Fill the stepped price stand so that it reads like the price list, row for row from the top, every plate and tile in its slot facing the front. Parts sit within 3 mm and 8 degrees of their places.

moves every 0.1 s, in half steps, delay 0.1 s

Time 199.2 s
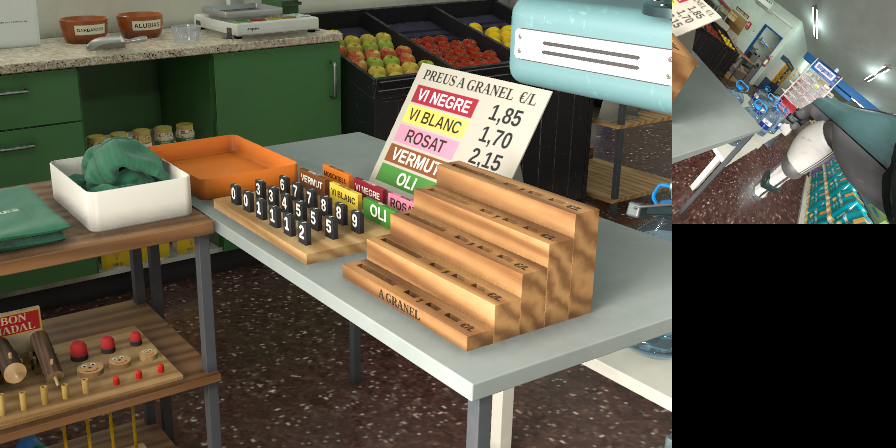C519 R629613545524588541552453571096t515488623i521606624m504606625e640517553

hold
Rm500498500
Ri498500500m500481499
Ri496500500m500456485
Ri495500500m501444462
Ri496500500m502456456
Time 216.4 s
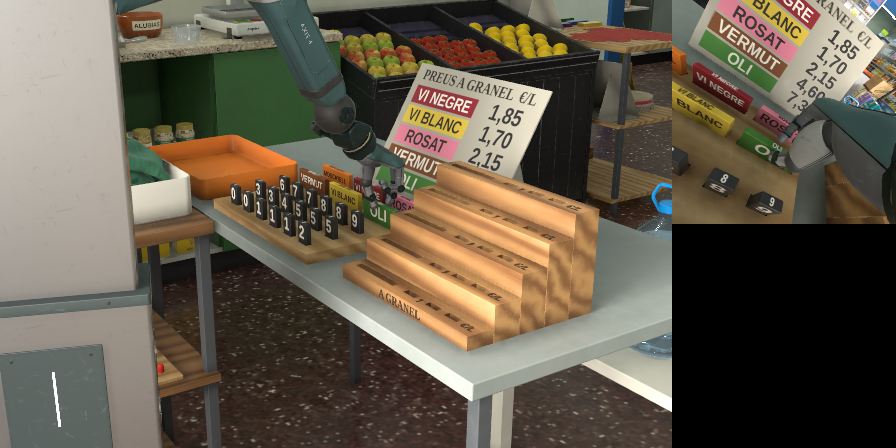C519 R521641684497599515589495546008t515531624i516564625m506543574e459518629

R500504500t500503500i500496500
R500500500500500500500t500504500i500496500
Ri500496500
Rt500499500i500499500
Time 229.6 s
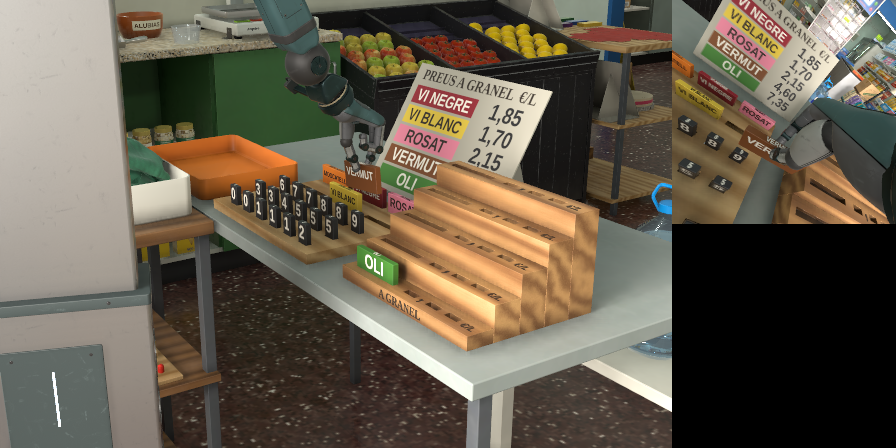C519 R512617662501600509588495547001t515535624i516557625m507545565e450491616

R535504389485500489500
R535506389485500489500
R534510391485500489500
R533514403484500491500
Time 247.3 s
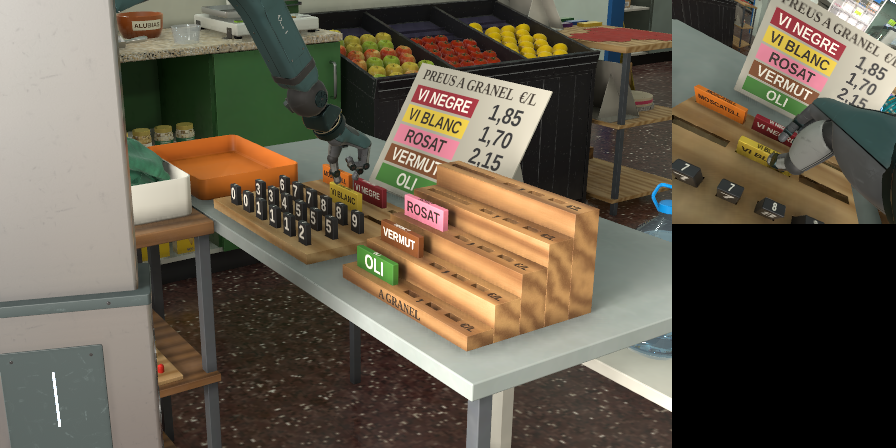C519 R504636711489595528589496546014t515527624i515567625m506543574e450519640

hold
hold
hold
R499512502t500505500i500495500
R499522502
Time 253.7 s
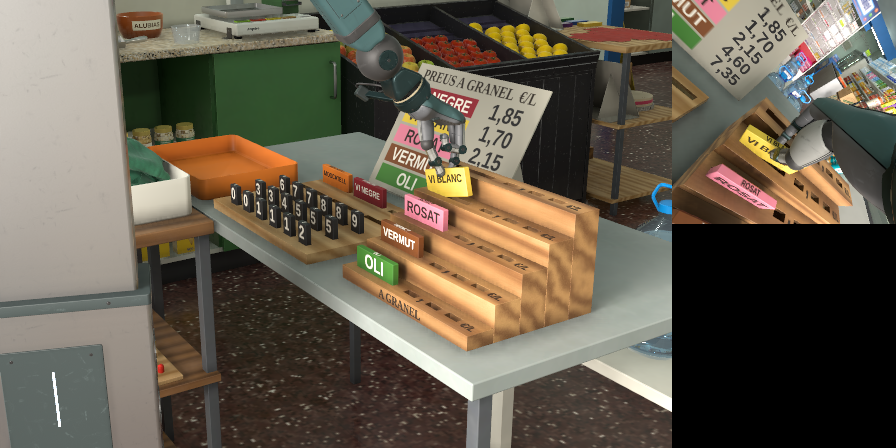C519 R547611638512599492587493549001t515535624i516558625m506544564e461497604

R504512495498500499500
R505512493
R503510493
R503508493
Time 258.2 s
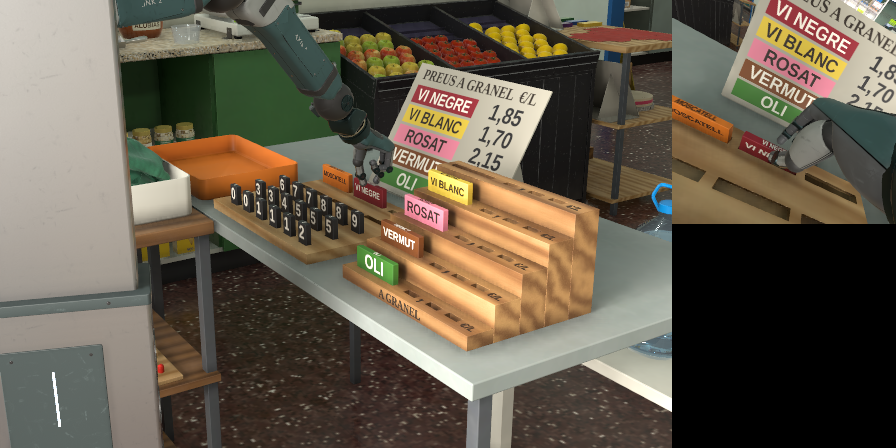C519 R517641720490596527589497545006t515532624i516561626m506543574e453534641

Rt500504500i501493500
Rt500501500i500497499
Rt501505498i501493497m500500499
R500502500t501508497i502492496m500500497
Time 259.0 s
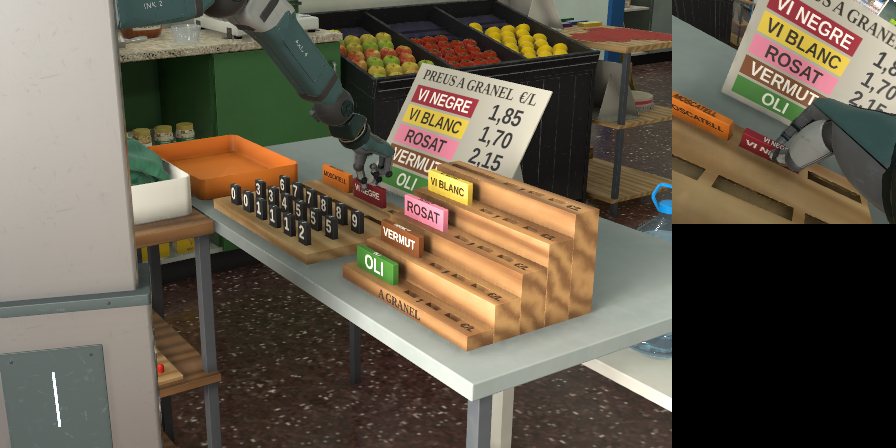C519 R517642720490596527589496545001t515534624i516557625m506544571e453535641

R511476485
R509478484498500499500m500500497
R505482489
R502480496
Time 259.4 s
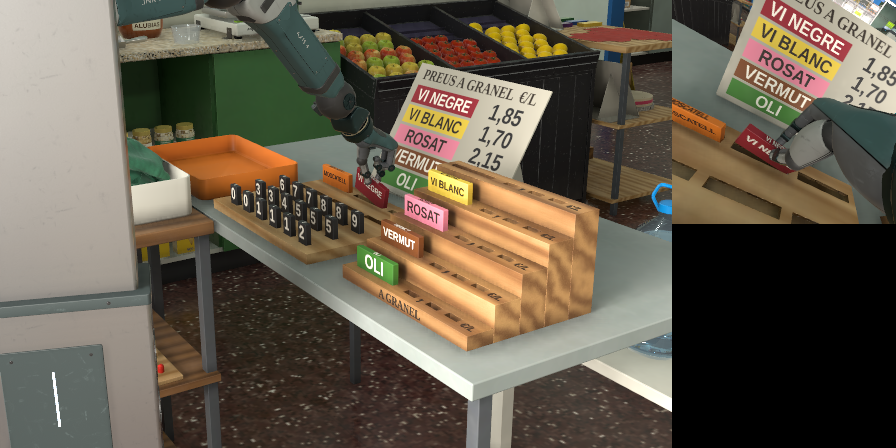C519 R519638717491596526589496545001t515534624i516556626m506544568e454531640

R501472498m500500497
R502462494498500499500
R507442488
R512430477496500498500
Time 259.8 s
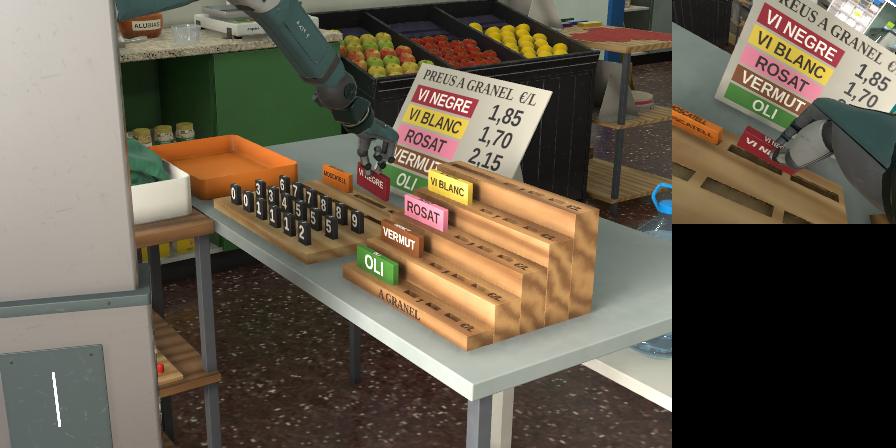C519 R519633716491596526589496545001t515534624i516556626m506544565e453526639

R521422459493500497500
R530422441491500496500
R538430427490500494500
R540442417490500494500
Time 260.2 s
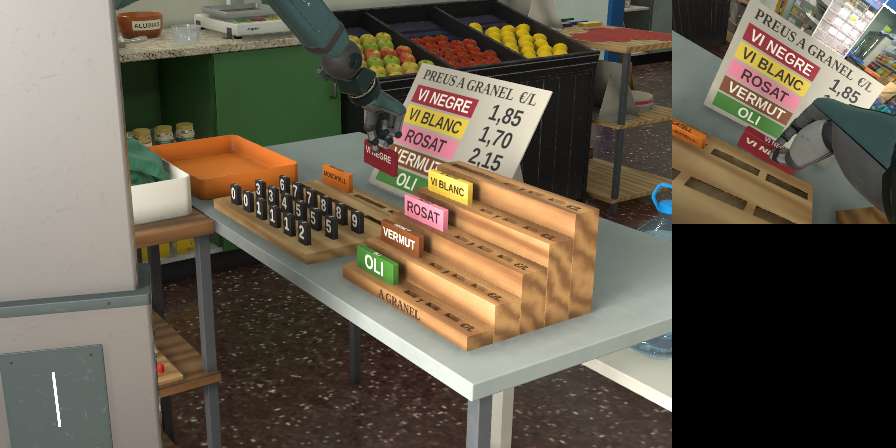C519 R523617708493597522589496546001t515534624i516556626m506544564e453513633

R542452413488500493500
R545456410488500493500
R548458409488500493500
R549460407488500493500
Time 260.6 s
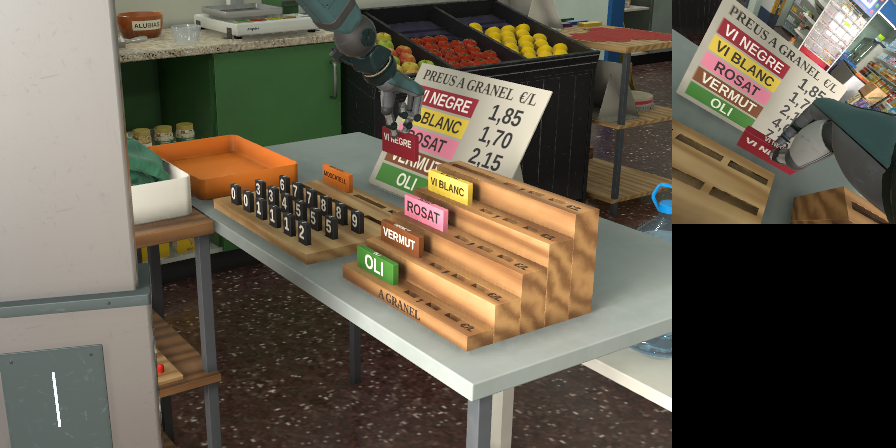C519 R532607690498599515589495546001t515534624i516556626m506544564e454502624

R547460407488500493500
R546460409488500493500
R546460409488500493500
R547460407487500495500
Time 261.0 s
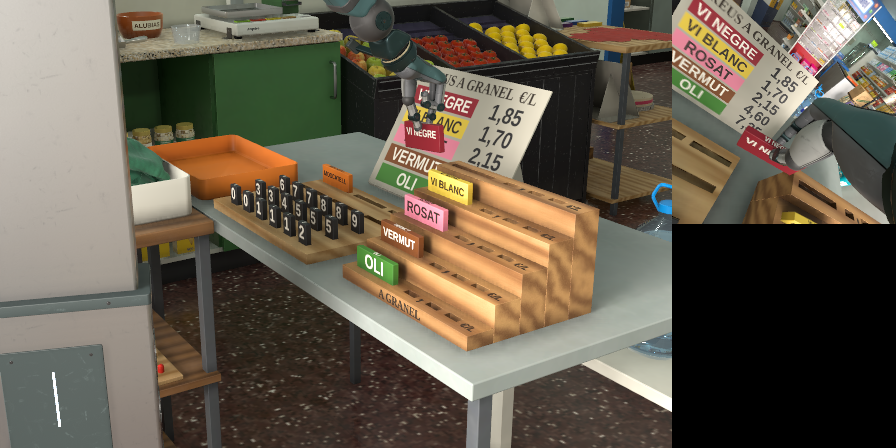C519 R542599671504600507588494547001t515534624i516556626m506544564e455496615

R547466407487500495500
R550472410488500493500
R548492420490500494500
R544508436491500494500
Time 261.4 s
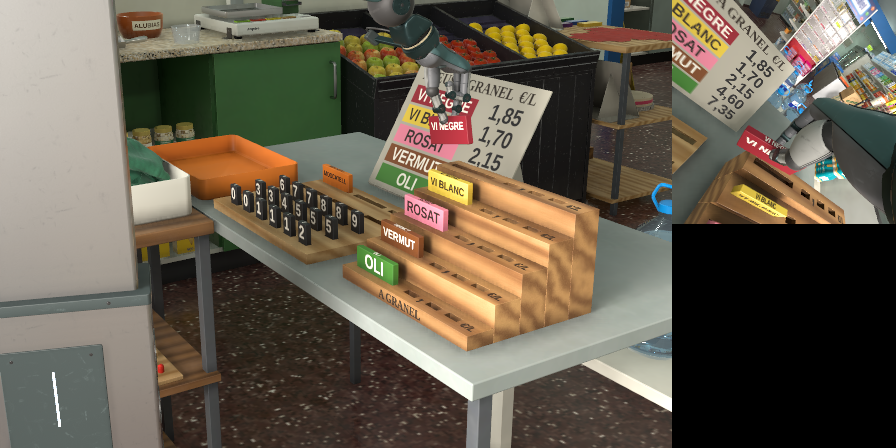C519 R551592653508600498588494547001t515534624i516556626m506544564e456492607

R531522461495500496500
R518528483
R509518495498500499500
hold
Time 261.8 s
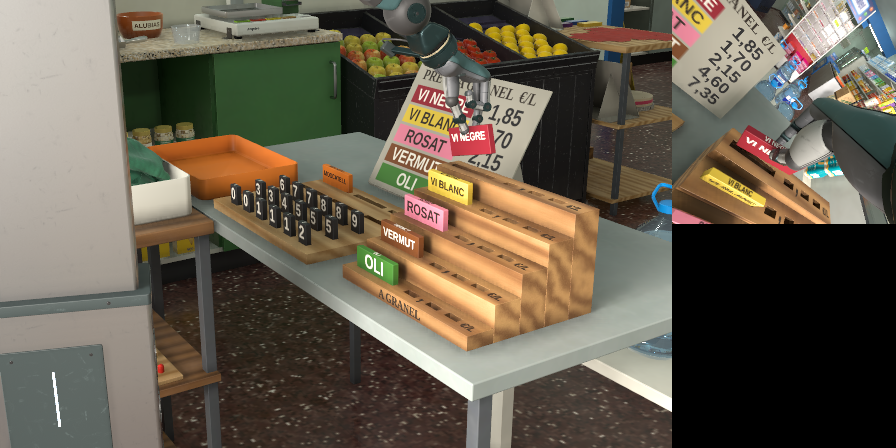C519 R558594644511599494588493547001t515534624i516556626m506544564e460495604

hold
hold
hold
R499508502
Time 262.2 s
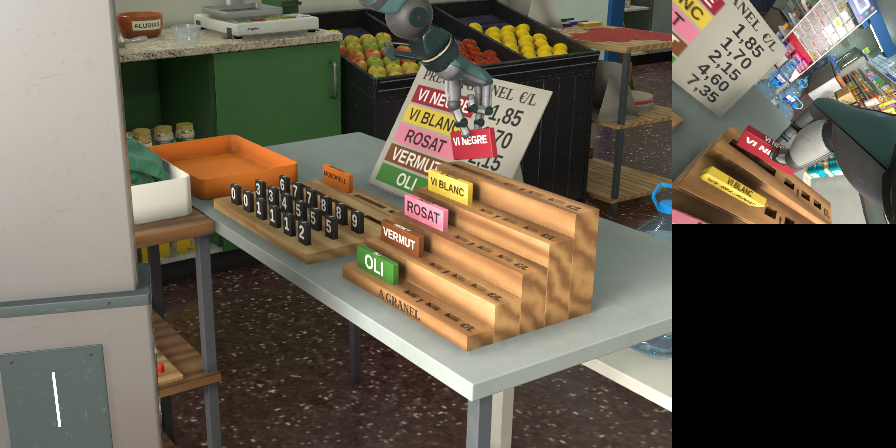C519 R558596643511599493588494547001t515534624i516556626m506544564e460496604

R501514503500498500500
R501520503
R499518502
R499512502500500500500
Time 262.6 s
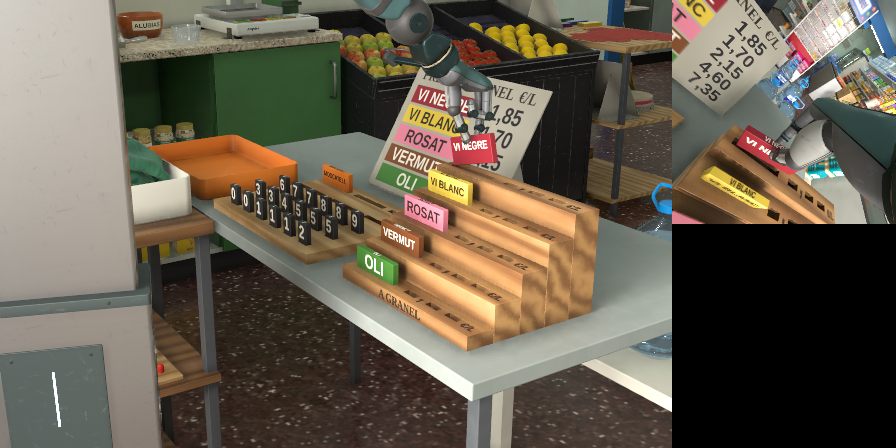C519 R559598644511599493588494548001t515534624i516556626m506544564e461498604

R500504500
hold
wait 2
R499502502
R498506504
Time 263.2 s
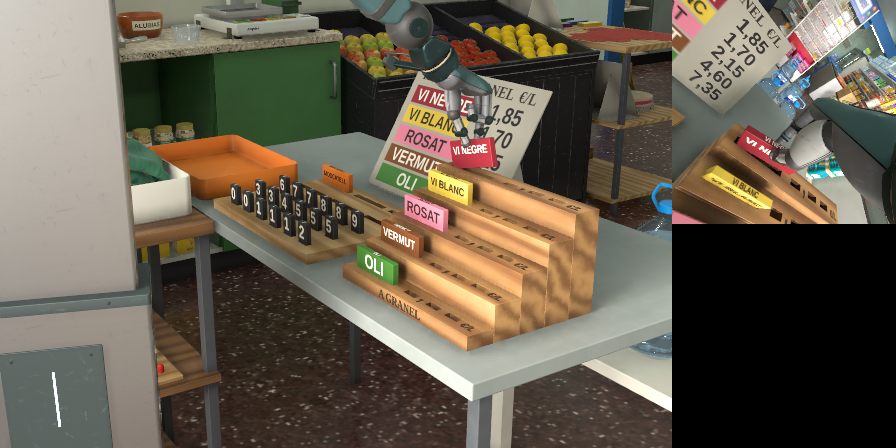C519 R559600644511599493588494548001t515534624i516556626m506544564e462499605

R497510503
R497510503
R499510502
R501510498
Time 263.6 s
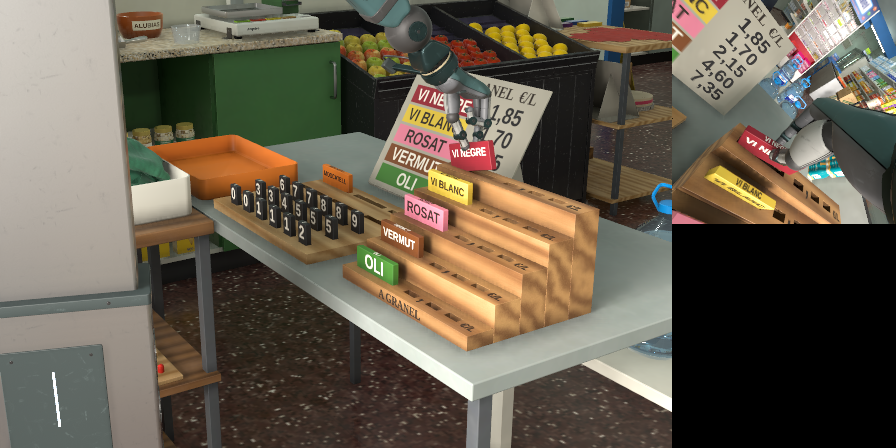C519 R558602644511599493587494548001t515534624i516556626m506544564e462499605

R502510494
R503512493
R505510493
R505510493498500499500
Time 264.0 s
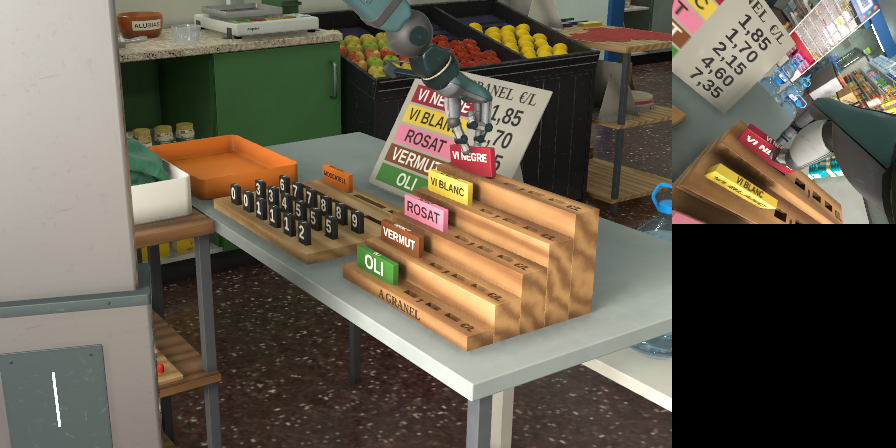C519 R559603644511599493588494548001t515534624i516556626m506544564e463500605

R504508495
hold
R501500498
R501500498
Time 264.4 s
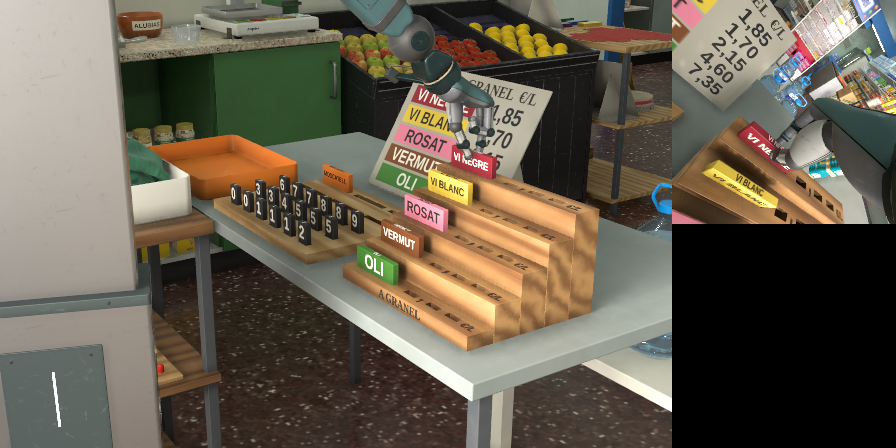C519 R559605643511599492588494548001t515534624i516556626m506544564e464502605

hold
hold
Rt501506498i501494498m500501499
R499500497t500502500i500498500m500501500
Rt500499500i500501500m500499500
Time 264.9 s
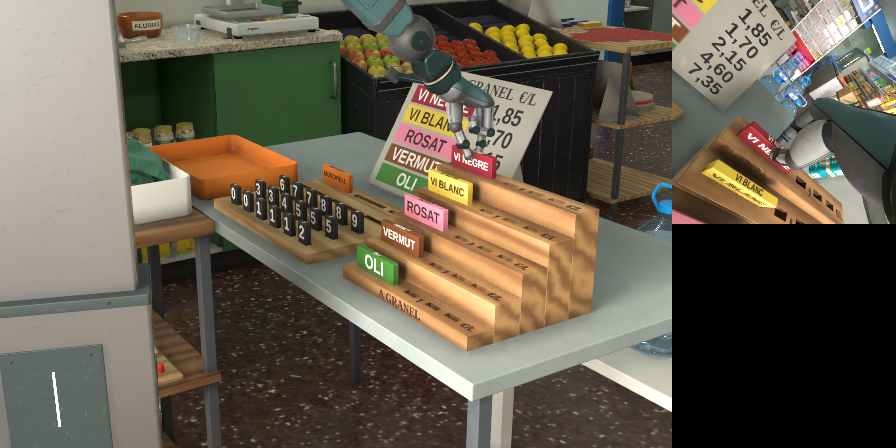C519 R559605642511599492587494548002t515534624i516556626m506544564e464502605

R497498497t500497500i500503500m500499501
R496488498t500495500i499506499
R494474500t500491500i499511499m500501504
R480458501t500495500i499509499m500500504
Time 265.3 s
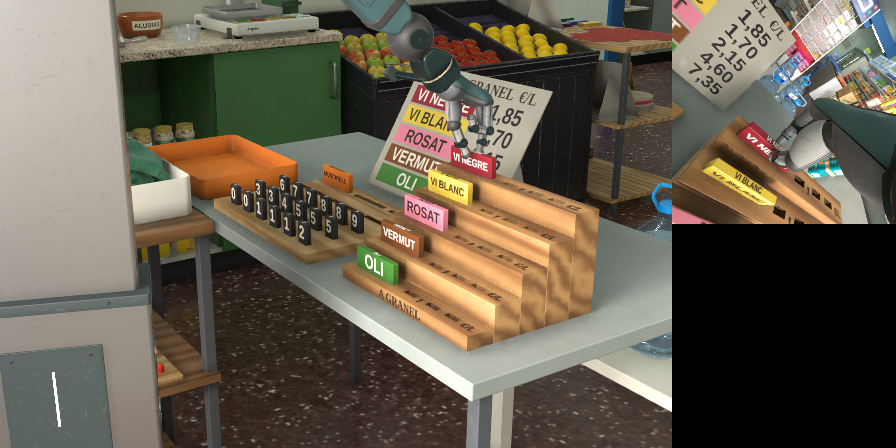C519 R559603642511599492588494548007t515530625i516560626m507544565e463501604

R465454505502500501500t500498500i500505500
R442470515506500502500m500498504
R420498526507500505500i500499500m500499504
R412528531508500507500t500501500
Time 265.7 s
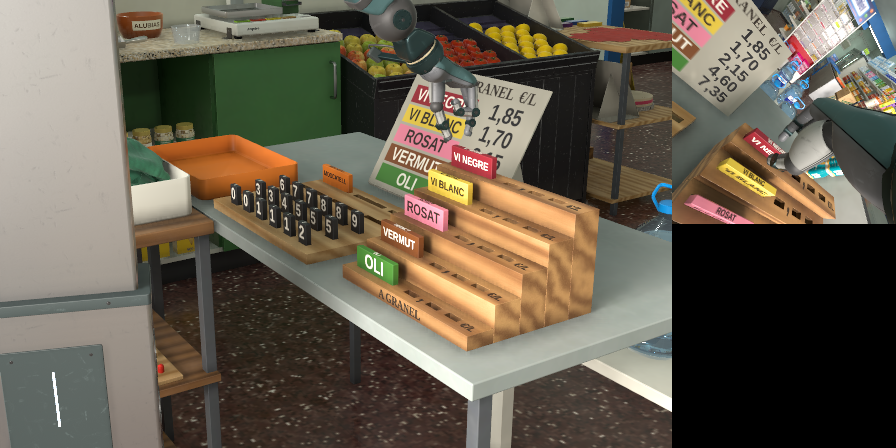C519 R550597644511599495588493548014t515527625i515568626m507543570e458492604

R414546532508500507500m500500502
R417556533509500506500m500501502
R417560533509500506500
R417562533509500506500
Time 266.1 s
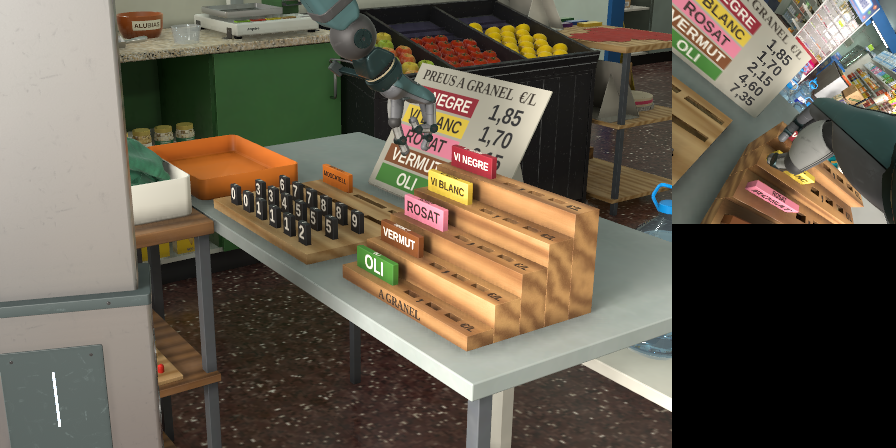C519 R532606651507600501588494547013t515527625i515567625m507543573e453489607

R419560534509500506500m499501501
R419560534510500506500
R419560534510502506500
R422562533510500506500
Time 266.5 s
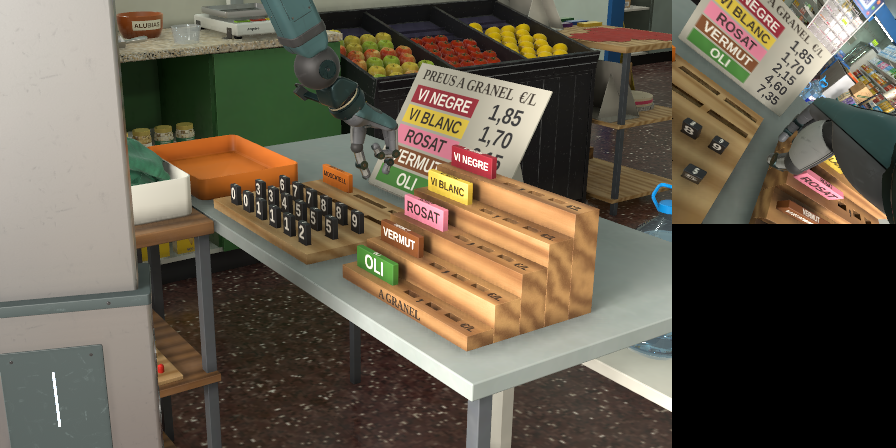C519 R515619657503600507588494547013t515527625i515567625m506544574e452491613

R424562532510500506500
R435560527509500506500
R448554522507500505500
R465544516
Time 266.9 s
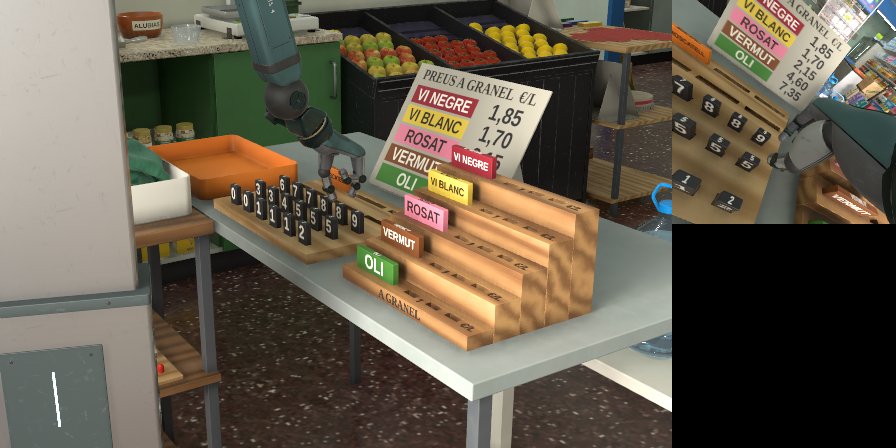C519 R501631663499599513589495546013t515527625i515567625m506544574e453498620

R481534510504500502500
R491518505502500501500
hold
hold
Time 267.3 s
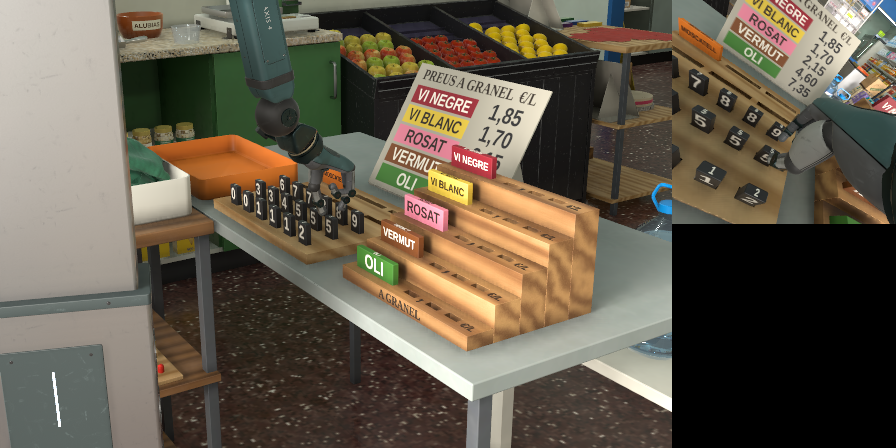C519 R497637665498599515589495546013t515527625i515567625m506544574e454503624

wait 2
R500512500t500506500i500495500
R498522499
R498526499
R500522500t500505500i500495500
